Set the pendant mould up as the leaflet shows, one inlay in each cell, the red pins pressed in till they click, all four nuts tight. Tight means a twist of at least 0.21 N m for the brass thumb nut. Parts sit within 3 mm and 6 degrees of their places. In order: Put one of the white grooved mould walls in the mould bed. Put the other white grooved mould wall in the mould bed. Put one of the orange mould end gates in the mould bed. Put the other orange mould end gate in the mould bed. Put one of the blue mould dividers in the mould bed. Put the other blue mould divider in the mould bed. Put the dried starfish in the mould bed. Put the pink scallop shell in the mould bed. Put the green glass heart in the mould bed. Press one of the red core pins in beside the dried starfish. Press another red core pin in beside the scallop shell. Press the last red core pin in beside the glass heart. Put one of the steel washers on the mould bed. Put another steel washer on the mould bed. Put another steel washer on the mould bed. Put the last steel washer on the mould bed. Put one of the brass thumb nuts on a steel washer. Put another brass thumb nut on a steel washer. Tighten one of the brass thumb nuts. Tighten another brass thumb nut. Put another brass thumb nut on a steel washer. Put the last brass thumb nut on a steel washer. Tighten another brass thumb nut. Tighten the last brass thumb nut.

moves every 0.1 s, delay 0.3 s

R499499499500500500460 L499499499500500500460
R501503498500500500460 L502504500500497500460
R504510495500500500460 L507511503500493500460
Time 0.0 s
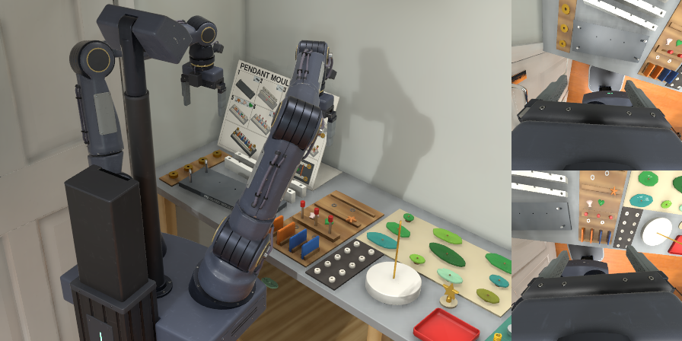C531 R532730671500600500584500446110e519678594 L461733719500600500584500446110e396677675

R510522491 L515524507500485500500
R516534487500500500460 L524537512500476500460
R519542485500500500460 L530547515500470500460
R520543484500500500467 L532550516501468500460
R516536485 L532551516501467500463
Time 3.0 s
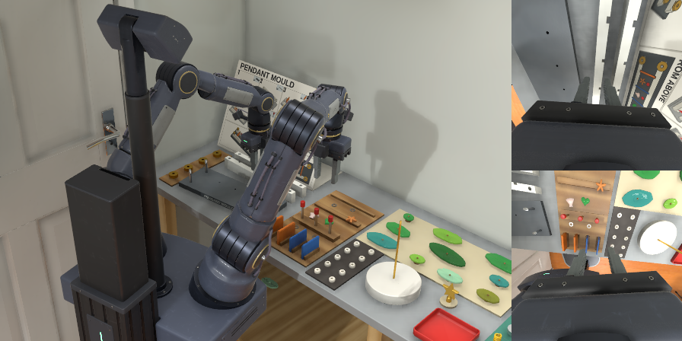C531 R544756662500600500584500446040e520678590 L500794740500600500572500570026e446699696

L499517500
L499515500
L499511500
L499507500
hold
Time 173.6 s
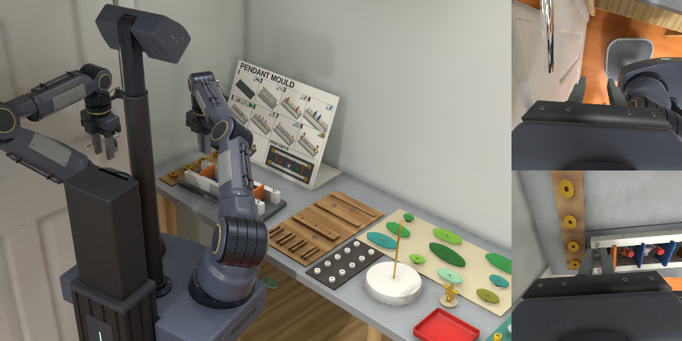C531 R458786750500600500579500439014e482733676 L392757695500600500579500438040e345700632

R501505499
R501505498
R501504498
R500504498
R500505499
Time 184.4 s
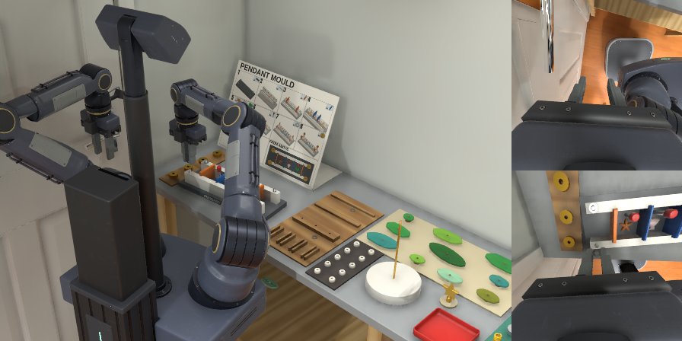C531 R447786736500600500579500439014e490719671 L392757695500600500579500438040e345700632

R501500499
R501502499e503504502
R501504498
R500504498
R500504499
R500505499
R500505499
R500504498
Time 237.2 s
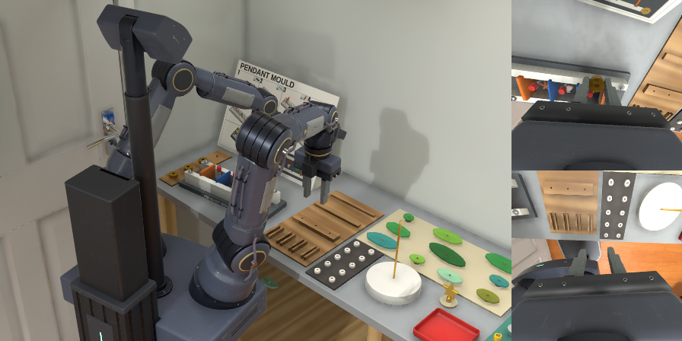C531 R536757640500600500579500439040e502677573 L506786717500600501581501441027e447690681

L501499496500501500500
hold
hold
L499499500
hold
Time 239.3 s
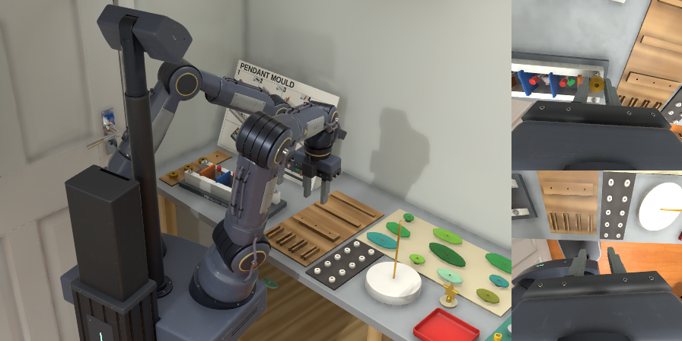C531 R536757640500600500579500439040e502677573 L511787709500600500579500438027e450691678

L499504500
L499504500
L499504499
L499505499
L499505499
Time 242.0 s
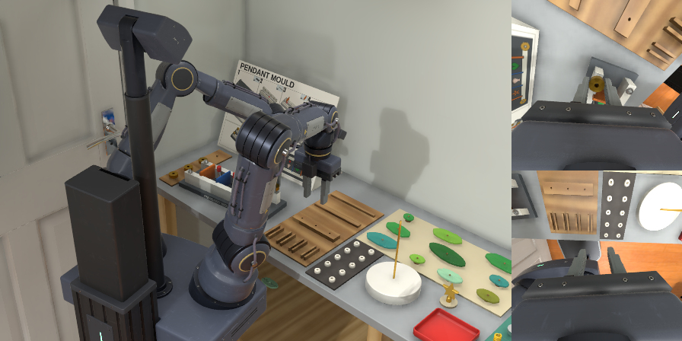C531 R536757640500600500579500439040e502677573 L511793709500600500461500408035e446695690

L499494499
L499488499
L499478499
L498470501500499500500
L493470507500497500500
L486478513500495500505
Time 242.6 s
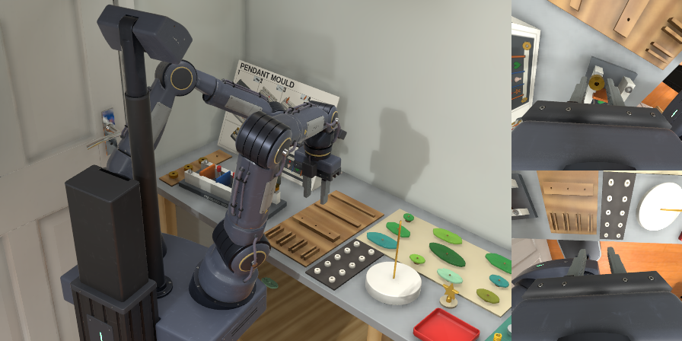C531 R536757640500600500579500439040e502677573 L511790709500600500461500408035e445694690

L475492525500491500500
L466503535500487500500
L461511540500485500500
L459513542500484500500
L458514542500483500500
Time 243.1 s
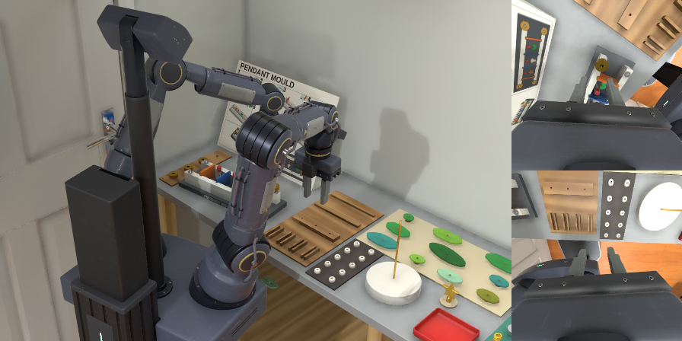C531 R536757640500600500579500439040e502677573 L504780717500600500471500404040e436690691

L458513542500483500500
L458514542500484500500
L458514544501484500500
L458514544500484500500
L459514542500484500500
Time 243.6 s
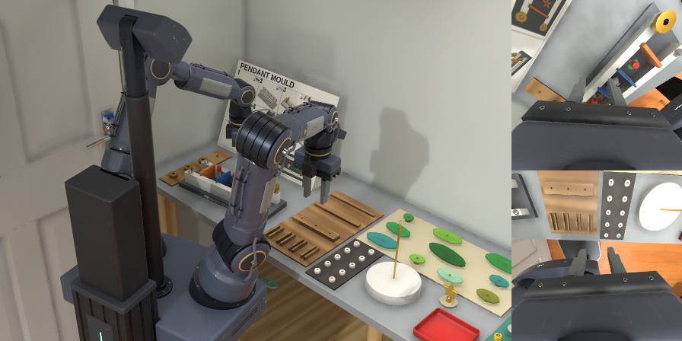C531 R536757640500600500579500439040e502677573 L482787739500600499500499400040e427691699

L461513540501484500500
L463512538501485500500
L473508527500490500500
L482506518500493501500
L492502508
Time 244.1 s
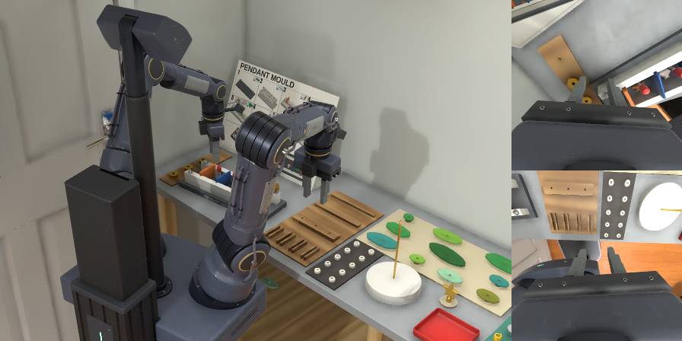C531 R536757640500600500579500439040e502677573 L461795762501600500530500405040e421697708

hold
hold
hold
hold
hold
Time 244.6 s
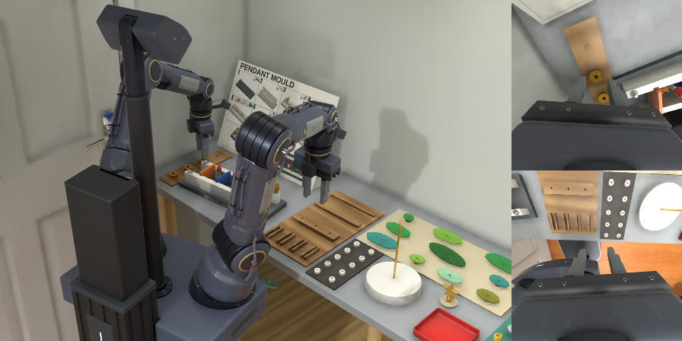C531 R536757640500600500579500439040e502677573 L454797769500600500538500408040e420700710

L500499498
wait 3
R497502506500493500496 L500502500
R494505515500483500500 L500505500
R490510528500469500500 L500511500
R486514538500457500500 L499514500
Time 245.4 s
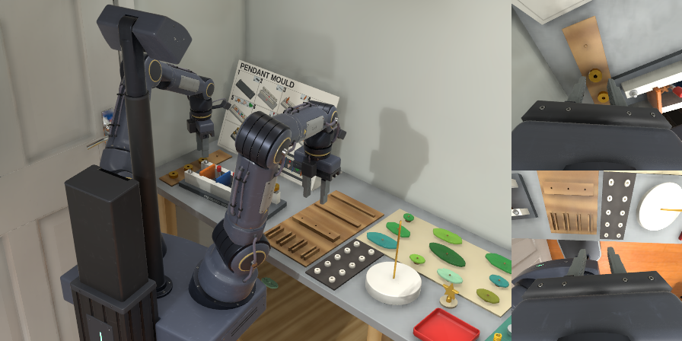C531 R536757641500600500580500439040e503677573 L454797769500600500538500407040e420700710

R483516546501449500500 L499515500
R482517549501446500500 L499513500
R482517548501447500500 L499510499
R481518549501445500500 L499506499500500499478
R482517548501446500500e537525553
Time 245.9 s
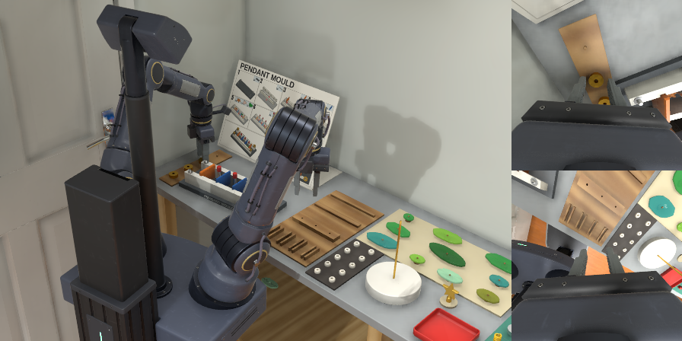C531 R529764659500600500600500506036e523680588 L454804769500600500538500407040e421703713

R483517548501447500500
R483517548501447500500 L500499500
R483517548501447500500
R483516547501448499500
R484516544501451500500
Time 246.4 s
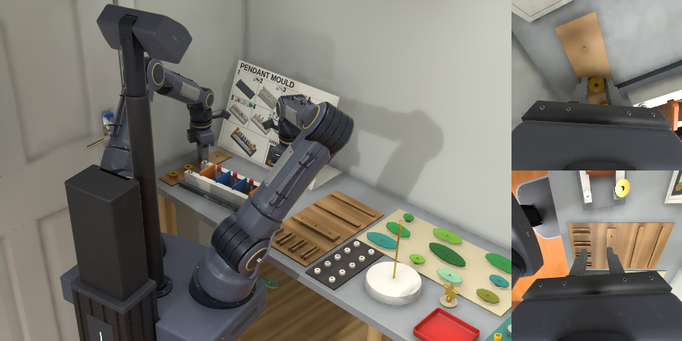C531 R518774688499600500539501592036e541693617 L454806769501600500538500407027e421703713

R488512533501462500500
R494507520501476500500e501519523
R497502508501489499500
hold
R500499499
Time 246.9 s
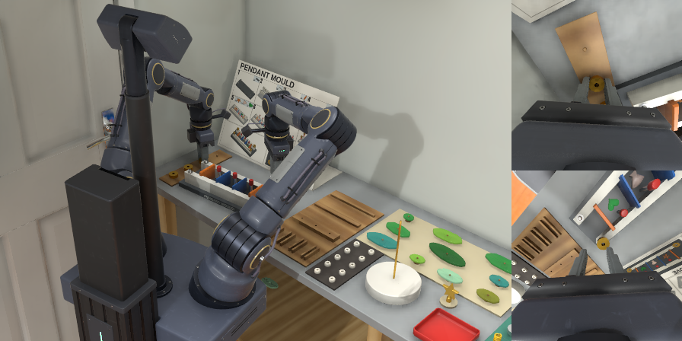C531 R512781708499600499468500595036e543708638 L454806769501600500538499407027e421703713

hold
R501500499 L500499498500499500500
R500502499 L500498498500493500500
R500505499 L500496496500484500500
R500509499 L501492494501471500500
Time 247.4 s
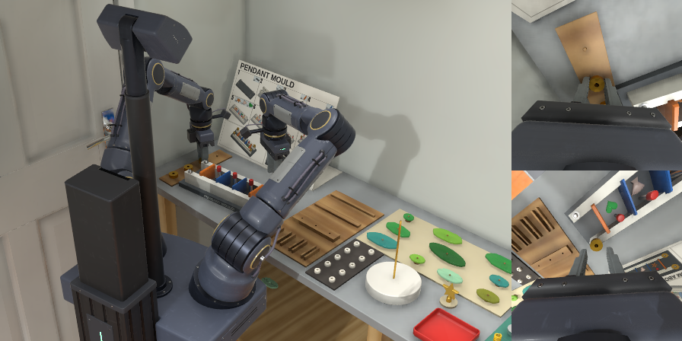C531 R511782709500600500463500593036e543708639 L454806769501600500538499408027e421703713

R500513498 L502489492500459501500
R500514498 L502487488499452500500e516491486
R500514498 L502487489500448500500
R500513499 L502487490500448500500
R500511499 L502487491500448500500
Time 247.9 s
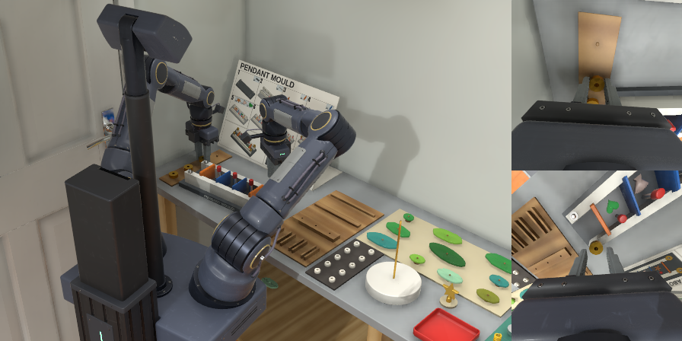C531 R511787709500600500463500593036e544710640 L455802767500600500583500445027e426699708

R500508499 L501487491500448500500
R500504499500500500482 L501487491500448500500
R499502500 L502487491500448500500
R499500500 L502488490500447500500
L501488490500447500500
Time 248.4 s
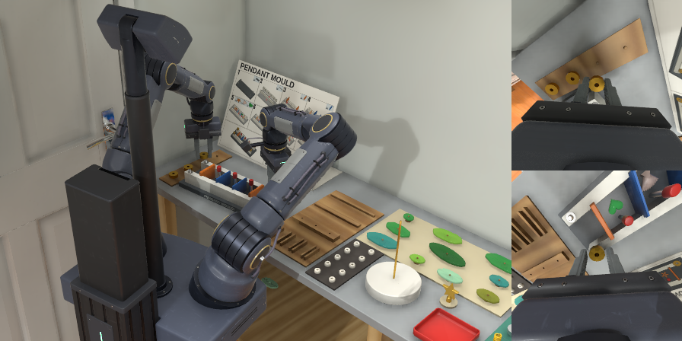C531 R511793709500600500463500593035e544712641 L456795762500600500589500546027e433695700

L501487491500447500500
L502487491500448500500
L501488490500448501500
L501488490500447501500
L501488491500448500500e519502484
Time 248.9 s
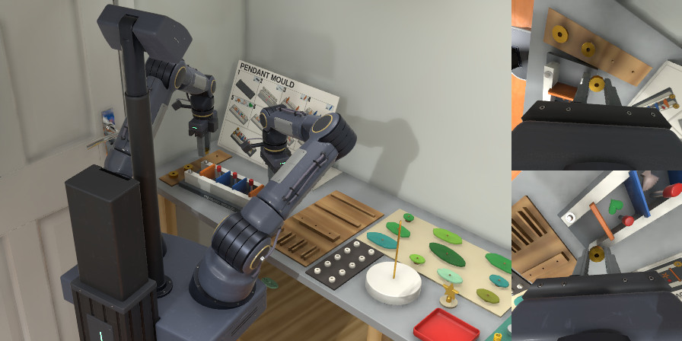C531 R511793709500600499463501593027e544712642 L457790757500600500522500598027e440692691

L501488492500448500500
L502488491500447500500
L501488491500448500500
L501490491500451500500
L501499493500466501500
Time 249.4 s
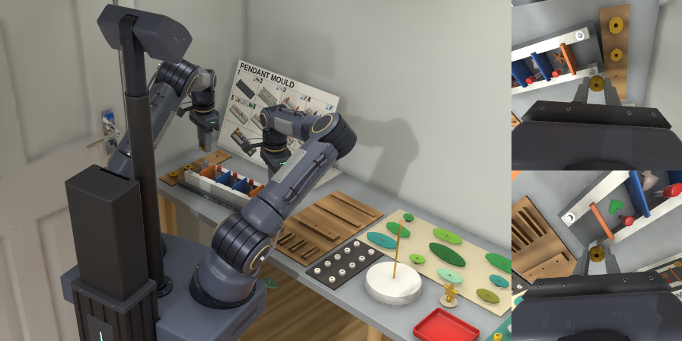C531 R511793709500600499463501593027e544712642 L458783753500600500425500566027e449692682

L500508496500482501500
L499508499500493500500
hold
hold
hold
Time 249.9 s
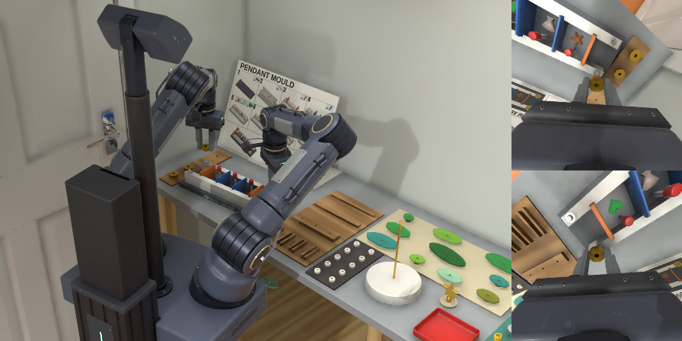C531 R511793709500600499463501593027e544712642 L458784750500600499404500528027e455695679

hold
L499500499
L500502499
L500504499
L499505499
L499505499
L499505499
L499505500
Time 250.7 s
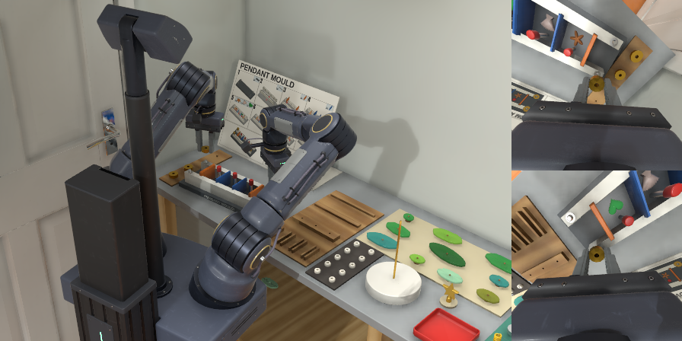C531 R511793709500600499463501593027e544712642 L458785750500600499404500528027e455695679

L499505500
L500505499501500500500
L500505499
L500505499
L499505499
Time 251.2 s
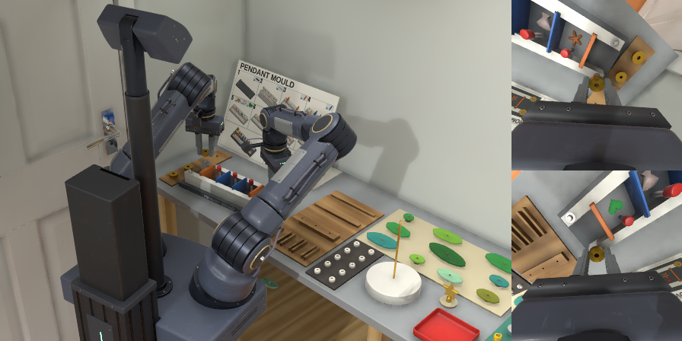C531 R511793709500600499463501593027e544712642 L458788751500600499404500528027e456696680

L499505499
L499504499
L500504499
L500504500
L500503499
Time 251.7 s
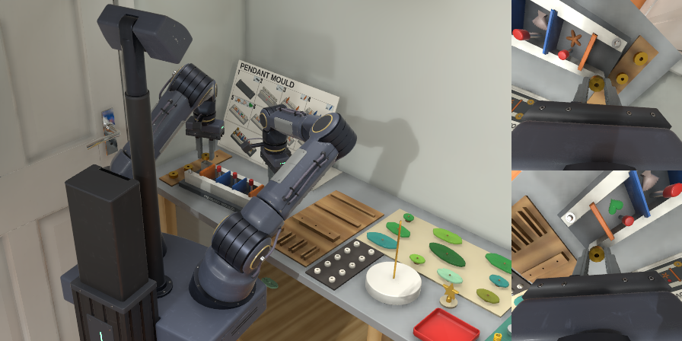C531 R511793709500600499463501593027e544712642 L458792750500600500404500528027e456697680

hold
hold
R499499499500520500500 L500500499499524499500
R499499499501540500500 L500500498499548499500
R499499500500549500500e493492499 L500500498499559499500
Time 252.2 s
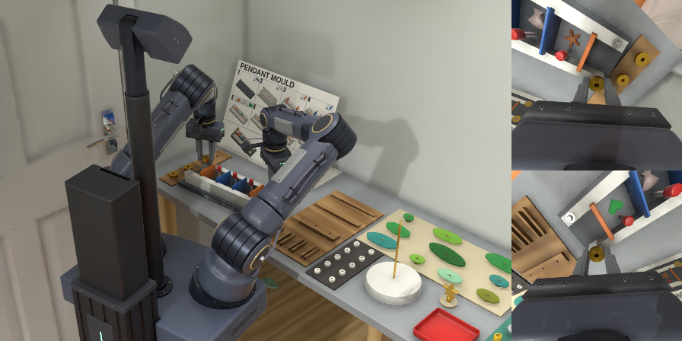C531 R511793709500600499463501593027e544712642 L458793751499600500404499528027e457698681

R499499500500550500500 L500500498499558500500
R499499500500550500500 L500500498499559500500
R499499499500550500500 L500500498499559499500
R499499499500550500500 L500500498499560499500
R499499500500550500500e491492501 L500500498499560500500
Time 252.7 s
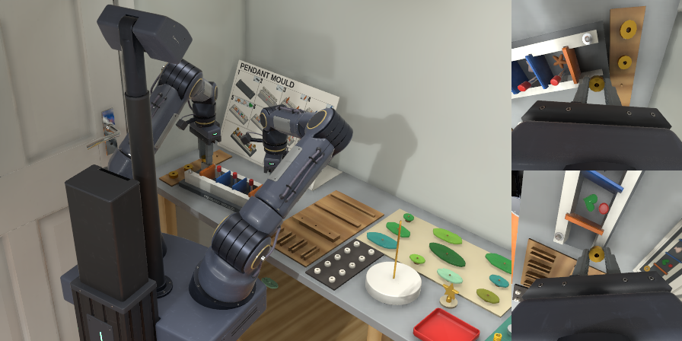C531 R511793709500600500535500594027e540707641 L458793751499600500459499591027e446692685

R499499500500550500500 L500500498499559500500
R499499500500550500500 L500500498499559500500
R499499500500550500500 L500500498499559500500
R499499500500550500500 L500500498499559500500
R499499500500550500500e490493501 L500500498499559500500
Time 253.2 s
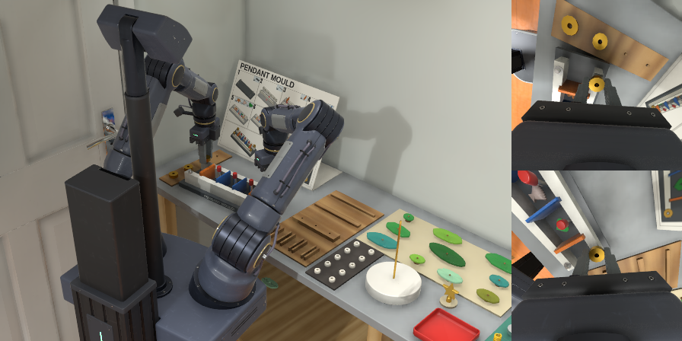C531 R511793709500600500596500529027e534702641 L458793751500600501562499579027e434689690

R499499500500549500500 L500500498499558500500
R500499500500549499500 L499500498499559500500e487502510
R500499500500550499500 L499500498499560501500
R500499500500550500500 L499500498499559501500
R500499500500550500500 L499500498499559500500
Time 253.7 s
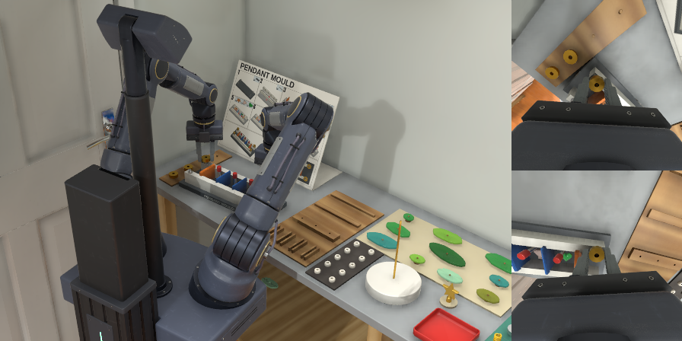C531 R511793709500600500581500442027e528697642 L458793751501600501598500482027e425688696

R500499500500549499500e488495502 L499500498500558500500
R500499500500550499500 L499500498500559500500
R500499500500550500500 L499500499499559500500
R500499500500549500500 L499500499500558501500
R500499500500549499500 L499500499500558500500
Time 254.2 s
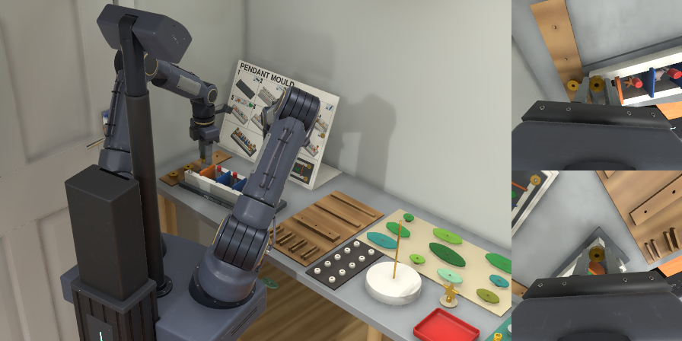C531 R511793709500600500503500400027e521694642 L458793751501600500530500405027e417690700

R500499500500550499500 L500500499500559500500
R500499500500550500500 L500500499500559500500
R500499499500550500500 L500500499500559500500
R499499499500549500500e472496505 L500500499500558500500
R499499499500548500500e458497508 L500500499500557500500
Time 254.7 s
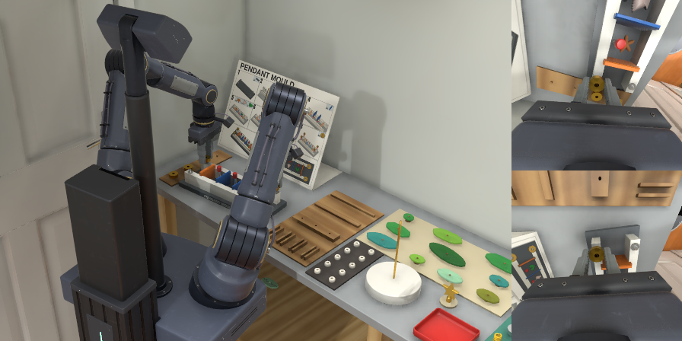C531 R511793709500600500417500444027e512691644 L458793751500600500422500437027e410693705

R499500499500542500500e447501512 L500500499500550500500
R499500499499537499500e436508516 L500500499500545500500
R499500499499532499510e433516518 L500500499500538500510
R499499499500520499507e455515512 L500500499500523500507
hold
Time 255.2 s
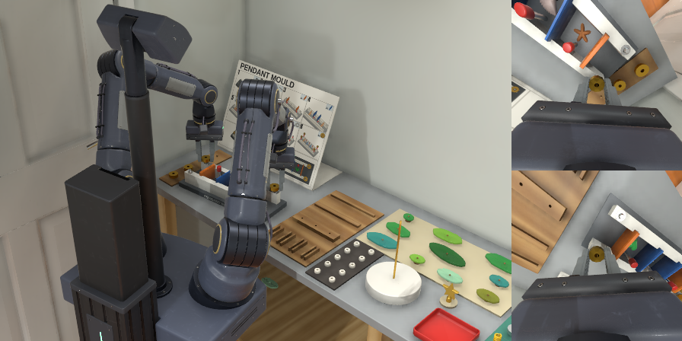C531 R511793709499600500401499516027e489691648 L458793751500600500402500520027e405696708

R502500498 L501500499500501500500
R502500499500495500500e498502503 L501499499500496500500
R500500499500476500500e498501502 L500499499500477500500
R499500498500456500500 L499499499500456500500
R501500498500445500500 L500498498500445500500
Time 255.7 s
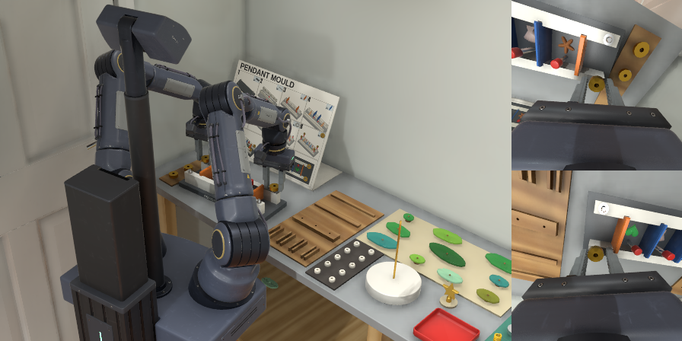C531 R511793709500600500408500539034e477695651 L458794751500600500412500547034e404696709

R501499498500444500500 L501498498500443500500
R500499499500444500500 L500499499500444501500
R500499499500443500500 L500499499500443501500
R501499499500443500500 L500499499501443500500
R500499499500444501500 L500499499501444500500
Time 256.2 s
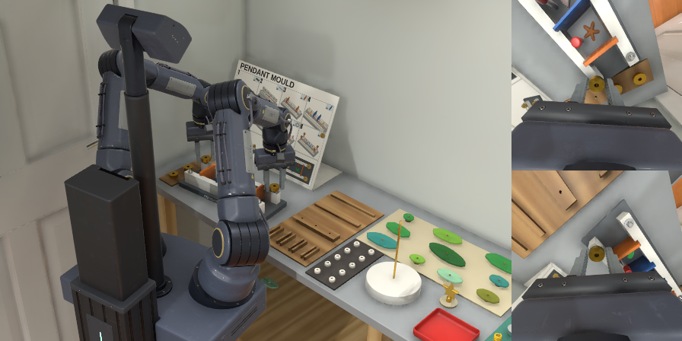C531 R511793709500600500410500456034e485691649 L458793750500600499407500464034e409693706

R500499499500444501500 L499499498500443500500e515495492
R500499499500443500500 L500500499500443500500
R500500498500442500500 L500499499500443500500
R500500499500443500500 L500499498500443500500
R500499499500444500500 L500499498500443500500
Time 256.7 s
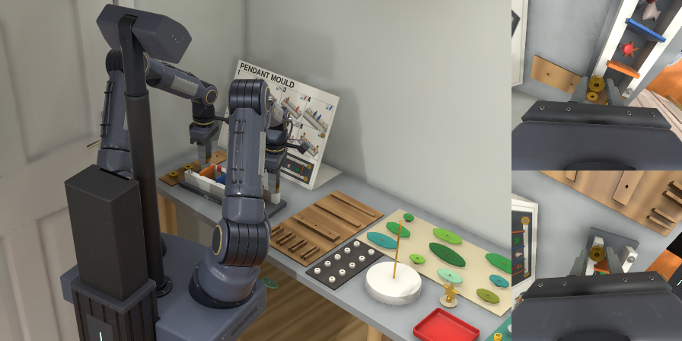C531 R511793709500600500493500400034e497690646 L458793751500600500484500401034e415690701

R500499499500444500500 L500500499500443500500
R500499499500443500500 L500499499500443500500
R500499499500444500500 L500499499500444500500
R499499498500443501500 L500499498500443500500
R500500499500442500500 L500499499500443500500
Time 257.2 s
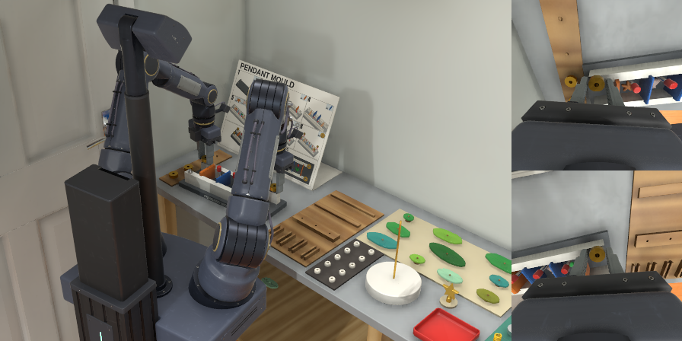C531 R511793709500600500583500444034e508690644 L458794750500600500578500437034e423689697

R500500499500442500500 L500499499500443500500
R499499499500443500500 L500499499500443500500e522502490
R500499499500443500500 L500500499500442500500
R500499499500443500500 L500499499500442500500
R500500499500443500500 L500499499500443500500
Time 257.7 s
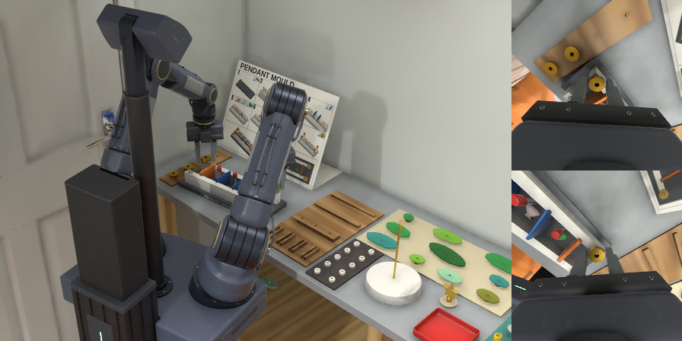C531 R511793709500600500590500544034e518693643 L458793750500600500594500535034e432689692

R500500499500444500500 L500499499500445500500
R500500499500443500500 L500499499501443500500
R500499499500443500500 L499500499500443501500
R499499499500444500500 L499500499500444500500
R499500499500443500500 L500499500501444500500
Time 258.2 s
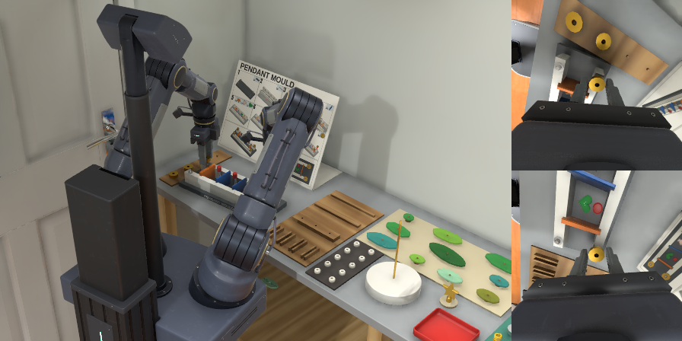C531 R511793709500600500496500600034e527697642 L458793750500600500505500600034e442691687

R500500499500444500500 L500499499500444500500
R500500499500448501488 L500499499500448500488
R500499499500467500500 L499499499500467500500
R500499499501487500500 L499500499500487500500
R499499499
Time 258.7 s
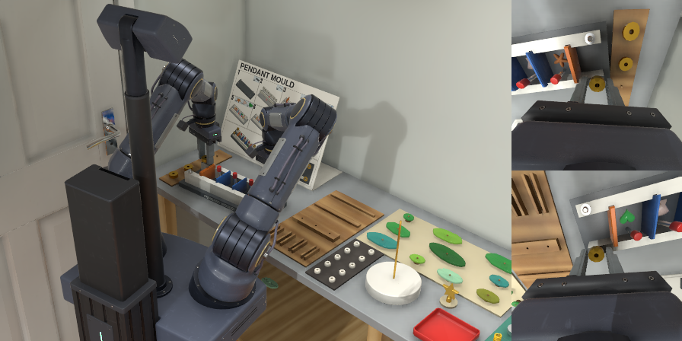C531 R511793709500600499418501557034e534702642 L458793750500600500423500564034e453695683

R499499499500500500500
hold
hold
hold
R499499499500524500500 L500499499500523500500
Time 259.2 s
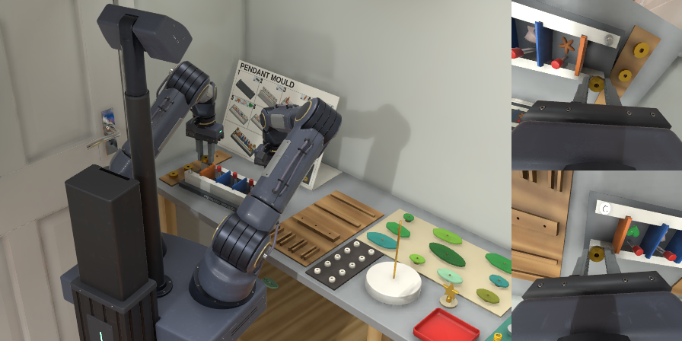C531 R511793709500600500408500539027e535702641 L458793750500600500412500547028e454696682

R499499499500547500500 L500500499500546500500
R499499499500556500500 L500500499500556500500
R499499499500556500500 L500500499500557500500
R499499499500556500500 L500499499500557499500
R499499499500556500500 L500499499499557499500
R499499499500557500500 L500499498499557500500
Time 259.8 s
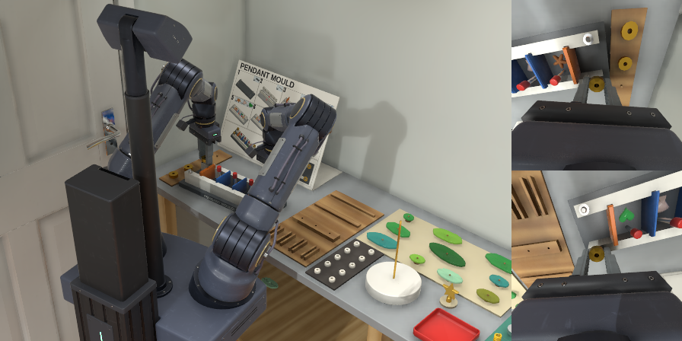C531 R511793709500600500450500587027e529698642 L458793750499600500457500590028e446692685

R499499500500557500500 L500499498500557500500
R499499500500557500500 L500499498499557499500
R499499500500556500500 L500500498499557500500
R499499500500557500500 L500500498499557500500e485500509
R499499500500557500500 L500500498499557500500
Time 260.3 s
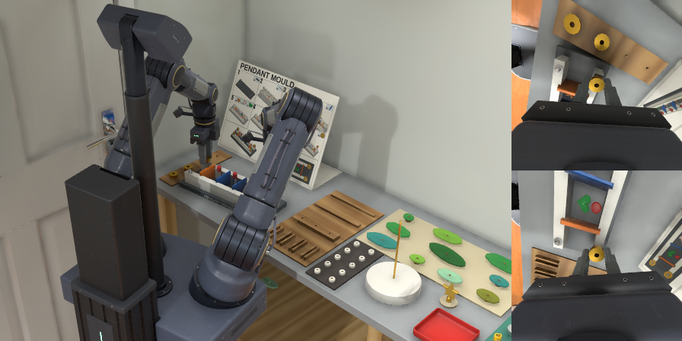C531 R511793709500600500558500581027e521694642 L458793751500600501565500576028e435689691

R499499500500557500500 L500500498499557500500
R499499500501556500500e479495504 L500500498499556500500
R500499500501556500500 L500500498499556500500
R500499500500557500500 L500500498499557500500
R500499500500557500500 L500500498499557500500
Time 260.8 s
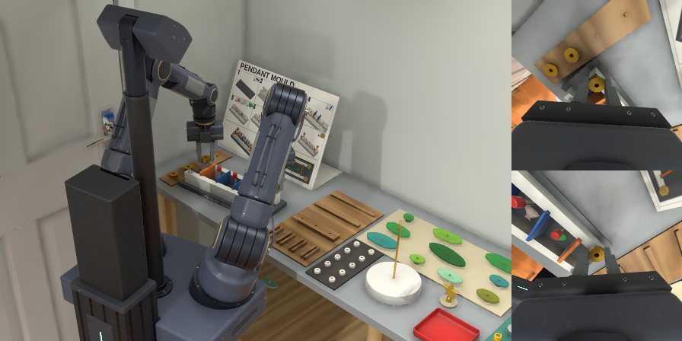C531 R511794709500600500600500501027e512691643 L458794751500600501600500491028e426689695

R500499500500557499500 L500500498500557500500
R500499500500556499500 L499499498500556499500
R500499500500557500500 L499499498499557500500
R500499500500557500500 L499499498499557500500
R500499500500557499500 L499499498500557500500
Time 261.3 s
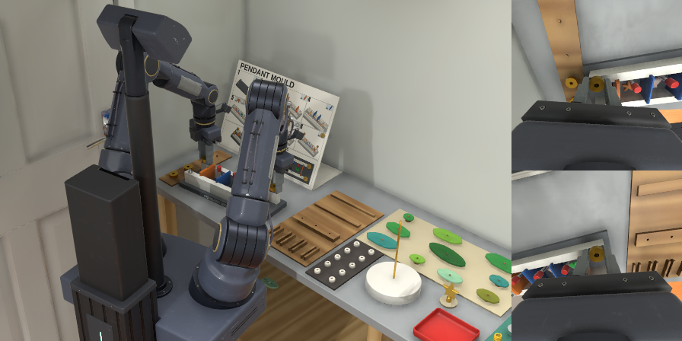C531 R511794709500600500551500414027e501690645 L458794751500600500543500410028e418690700

R500499500500557499500 L499500498500557500500
R500499499500558500500 L499500499500558500500
R500499499500556500500 L500500499500556500500
R500499499500557499500 L500500499500557500500
R500499499500557499500 L500500499500557500500
